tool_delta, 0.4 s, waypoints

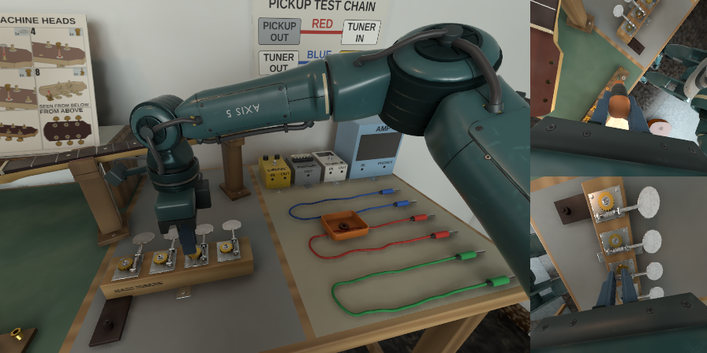R -129 294 290, 0 100 -1, -22 1 98, 11. L -420 113 166, 22 97 5, 59 -9 -80, 28. Base. Camera 375, 0 49 87, 100 0 0

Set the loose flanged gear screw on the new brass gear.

R500507508499500500497 L500500500500500500472
